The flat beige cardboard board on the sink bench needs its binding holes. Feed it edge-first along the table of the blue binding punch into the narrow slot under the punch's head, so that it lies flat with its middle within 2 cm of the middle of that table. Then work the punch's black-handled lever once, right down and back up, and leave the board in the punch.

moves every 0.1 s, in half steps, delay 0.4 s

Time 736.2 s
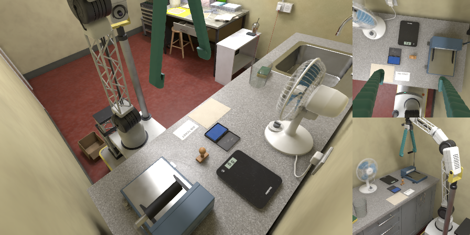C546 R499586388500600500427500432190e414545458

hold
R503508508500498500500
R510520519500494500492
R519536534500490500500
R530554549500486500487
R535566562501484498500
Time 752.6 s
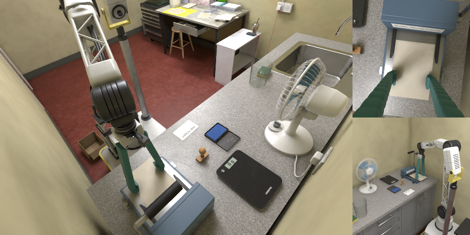C546 R457680341500600500427500432105e405545454

R512506486
hold
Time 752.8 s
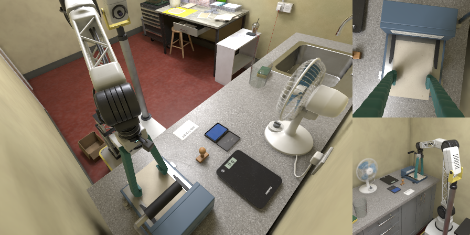C546 R460680337500600500427500432105e407545450

hold
hold
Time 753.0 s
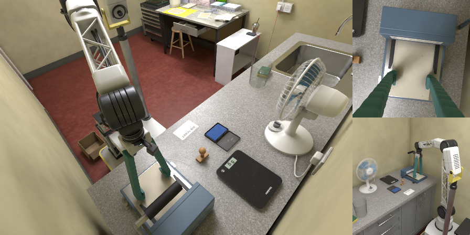C546 R463680335500600500427500432105e409546447

R501484498500502500500
R502458496501506498494
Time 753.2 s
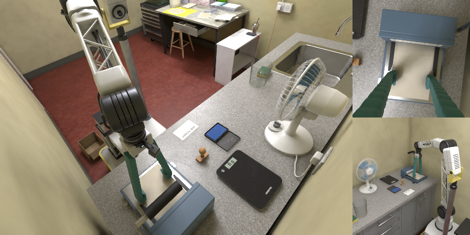C546 R463680334500600500427500432105e409546447

R502434490499518491500
R503424482499530487489
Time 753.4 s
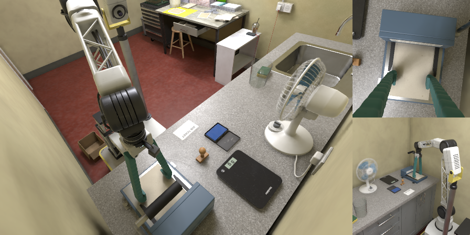C546 R463680334500600500427500432105e409546447

R505422476500536485500
R506424474500536483489
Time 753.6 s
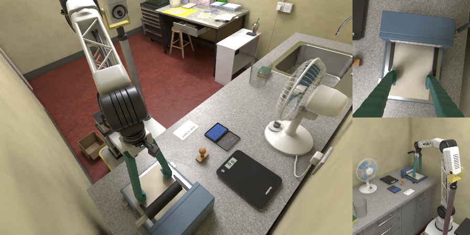C546 R464676334500600500426500433105e409546447

R505422476499536482500
R505422476498538484494
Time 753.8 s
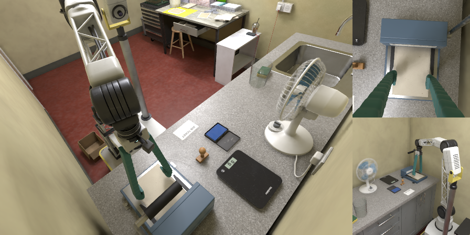C546 R464670332504600500421503439103e408546448

R507422477500538485500
R506424474500536485494
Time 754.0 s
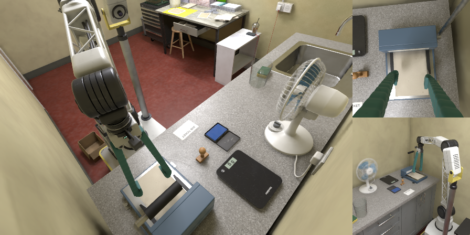C546 R464662330510600499414508450092e406545450

R506424474499536482500
R505424476499536482494
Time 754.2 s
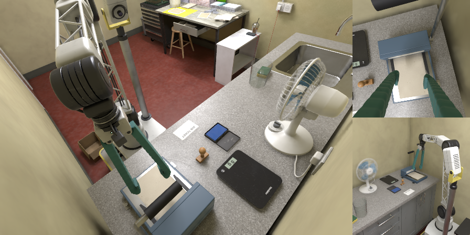C546 R465652327517598496407514465084e404545452

R505422476498536484500
R506422474498536484494
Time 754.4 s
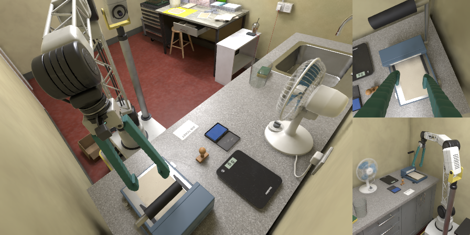C546 R466646325520598494405518475081e404545453

R507422477499538482500
R506424474499538482494
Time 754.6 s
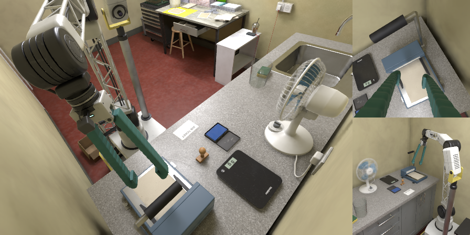C546 R466638322526596491404524487076e403545454

R506424474498536484500
R506424474498536484495
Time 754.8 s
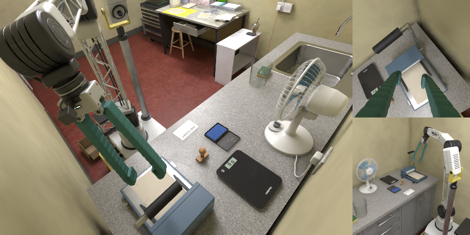C546 R467627319530594486405531503068e401544457

R508426475499536482500
R511434472499536482500
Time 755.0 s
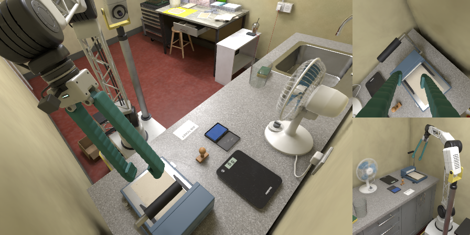C546 R467619316534592481408537516062e400544459

R522454461499536482500
R534476453498536484500
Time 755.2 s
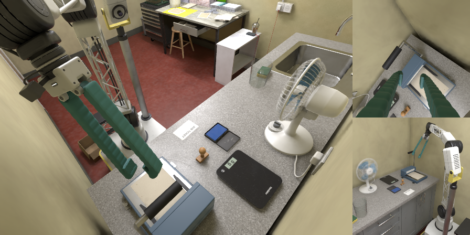C546 R468613314535591478412541525060e400544460

R546500445498536484500
R553518444498532484495
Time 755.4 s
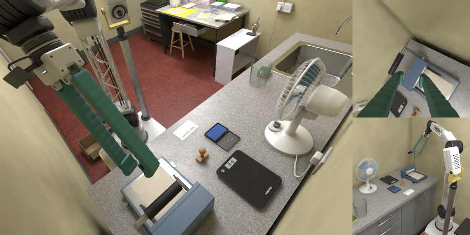C546 R469606312538588473419546536057e400544461

R550536447496524488500
R539544457497514492492
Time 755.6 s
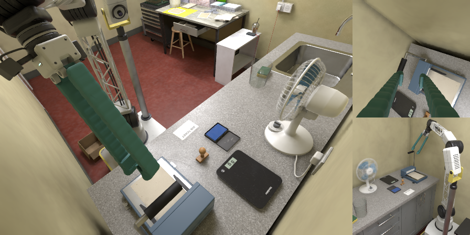C546 R472601306539586466429551549057e400544461

R528544468
R521542476499502497500
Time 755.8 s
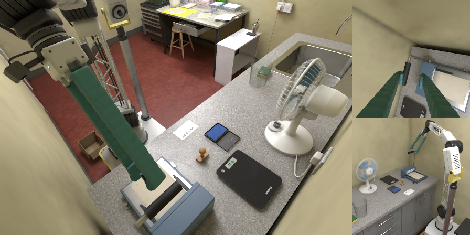C546 R478603300539584462438554557057e401544460

R512524487
hold
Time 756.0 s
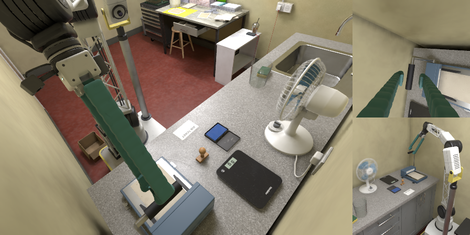C546 R482606296538583459443556560053e401544459

hold
hold
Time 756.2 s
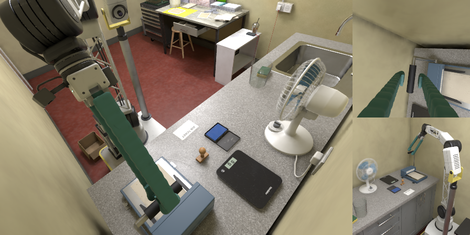C546 R485611292539582458444557561049e402544456

hold
R500500500500500500460
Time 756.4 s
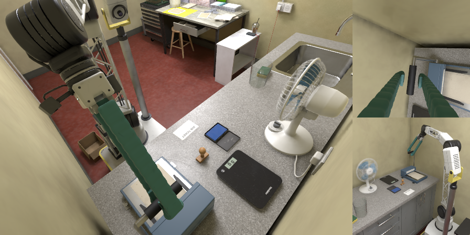C546 R485613292539582458444557561049e402545456

R500500500500500500460
R500500500500500500460
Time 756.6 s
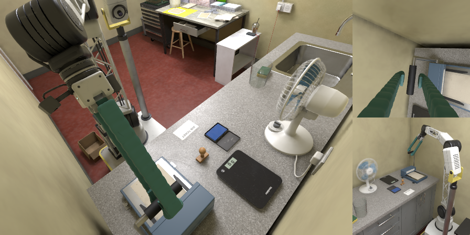C546 R485613292539582458444557560049e402544457

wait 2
R500500500500500500460
R500500500500500500464
hold
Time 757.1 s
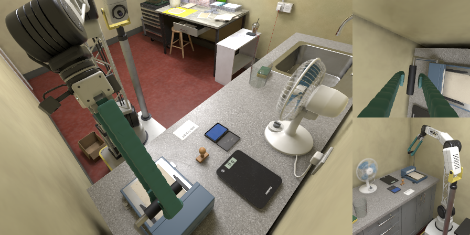C546 R485613292539582458444557560049e402544457

hold
hold
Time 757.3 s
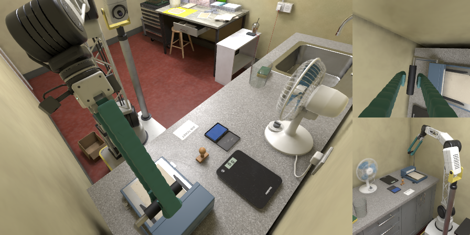C546 R485613292539582458444557560036e402544457

hold
hold
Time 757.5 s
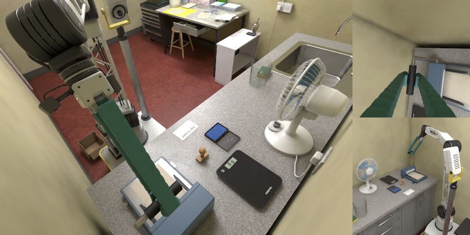C546 R485613292539582458444557560022e402544457

R495500507
R481500520498500499500
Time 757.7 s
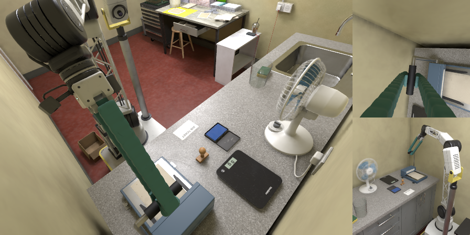C546 R485613292539582458444557560022e402544457

R465502538
R454506550498500499500
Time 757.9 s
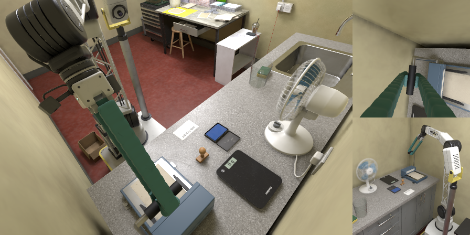C546 R485613292539582458444557560022e402544457

R446512558500500500500
R442518563500500500500
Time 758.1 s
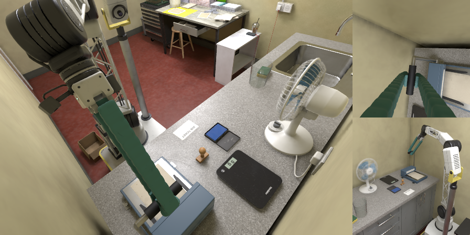C546 R485613292539582458444557560022e402544457

R438526568
R437534570501500503500
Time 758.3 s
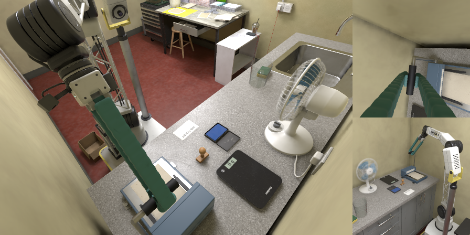C546 R482613295540580456445559559022e400544463

R437544570501500503500
R438552568502500501500
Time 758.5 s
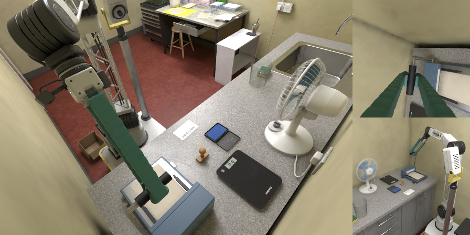C546 R476614302542579455447562558022e396544476

R447552556503500503500
R469534535
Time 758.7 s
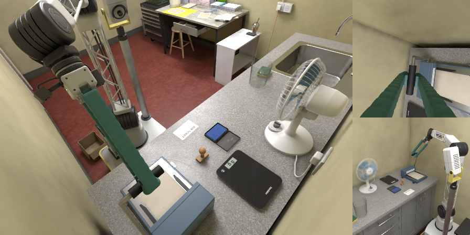C546 R471616307543578454447563557022e395544480

hold
R495506507
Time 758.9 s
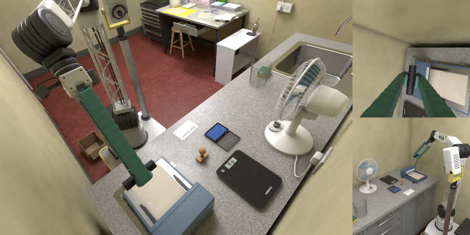C546 R465620314544576453448564556022e394545489

hold
R496504505502500501500
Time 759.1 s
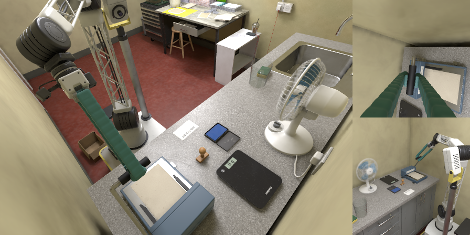C546 R460625319545575452449566555022e393546497

hold
hold
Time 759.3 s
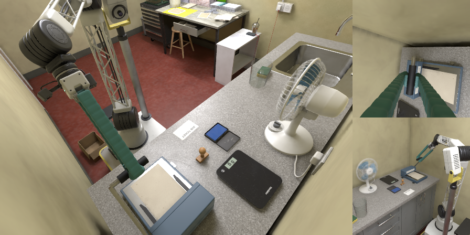C546 R459627321544576452448565556022e393546498

R484518517510500508500
R472534532516500515500
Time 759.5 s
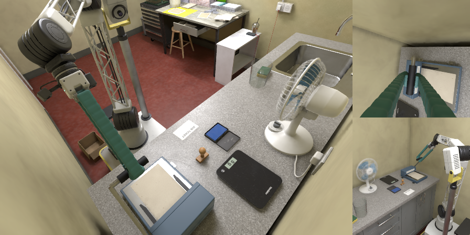C546 R458627321543577453448564556021e393546498

R465544538519500516500
R466546536519500516500
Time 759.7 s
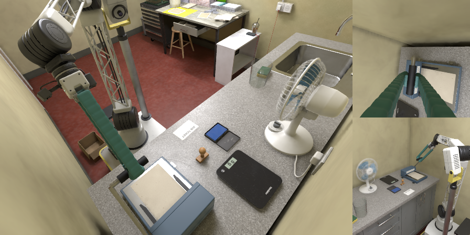C546 R458627321543577453448564556021e393546498

R467550534517500516500
R469552533517500516500
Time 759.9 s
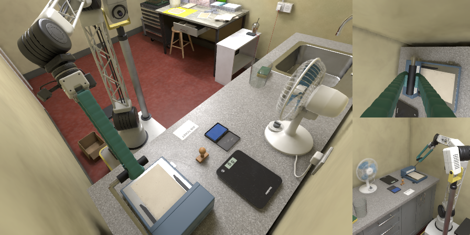C546 R458628322542578454447562557022e393546497

R469554533516500513500
R473556530516500513500
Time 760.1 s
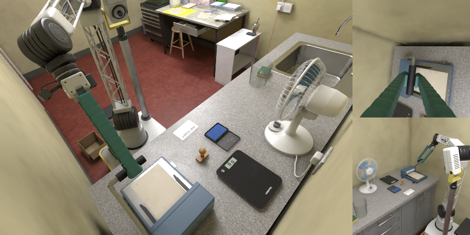C546 R455632325538582458444557560022e393545496

R474558528516500513500
R477556525514500512500
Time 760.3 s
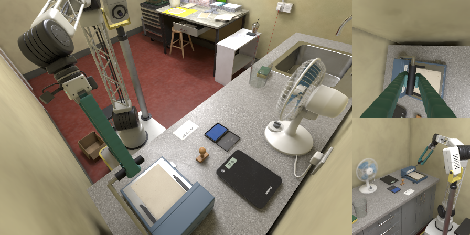C546 R452636328534586462442551563022e393545494

R484538519511500509500
hold
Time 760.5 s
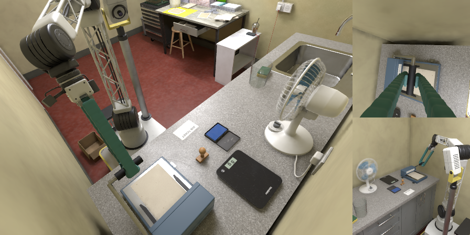C546 R449641331531589466440546565022e393545493

R491518511
hold
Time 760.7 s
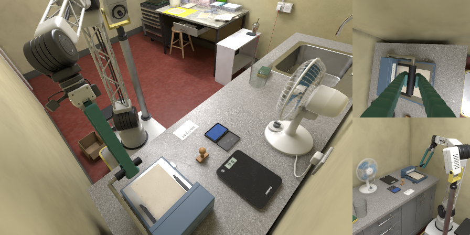C546 R447647333528591470438541567022e393545491

hold
R498496504500500500500
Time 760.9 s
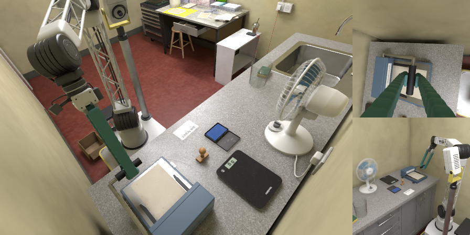C546 R446649334525593473437537568022e394544488

R506474496499500497500
R516448483497500497500
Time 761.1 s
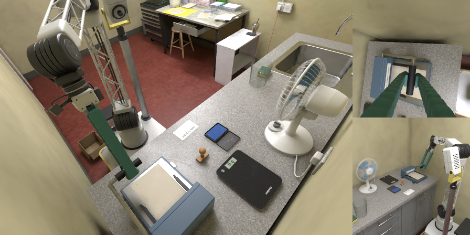C546 R446649334524593473437536568022e394544488

R523436475494500493500
R531428467491500490500
R539424457489500489500
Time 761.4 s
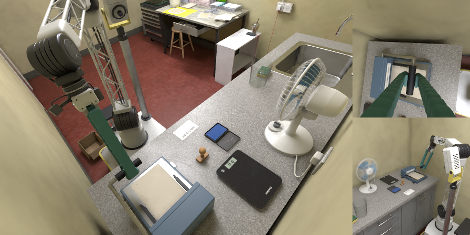C546 R447648334524593474437536569022e394545486

R546426450487500488500
R554428442487500488500
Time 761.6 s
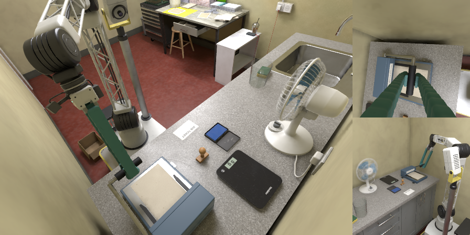C546 R448644332524593474437536569022e394544485

R560436436487500488500
R565444431487500488500
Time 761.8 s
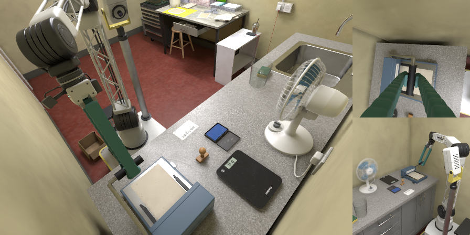C546 R452637328526593472437538568022e395544482

R565454429487500488500
R565464431488500487500
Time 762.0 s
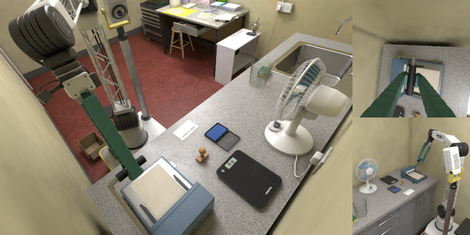C546 R457629323528591470438541567022e395544479

R562474432490498487500
R557482439489500489500
